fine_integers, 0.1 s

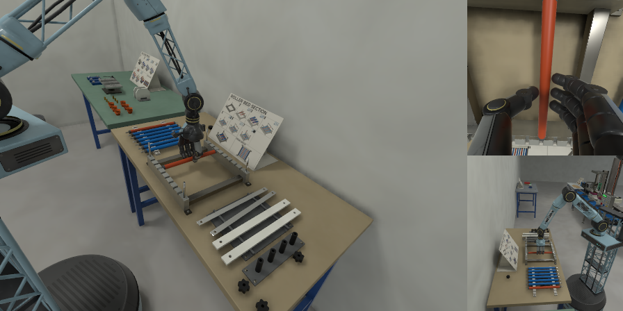R 617 -247 921, 0 0 -100, 36 93 0, 22, tips 0 -24 175, 30 21 178, 0 21 178, -30 21 178. Base. Camera -107 -816 1519, 76 37 -53, 49 -87 10
61743,-24652,92094,-5767,-30848,31,2159,0,-2422,17548,3034,2071,17811,0,2067,17801,-3034,2062,17803,0,0,0

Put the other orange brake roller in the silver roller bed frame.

62155,-23537,95056,-5774,-30842,30,2532,0,-2512,17542,3034,2316,17811,0,2312,17801,-3034,2307,17803,-3,0,-1
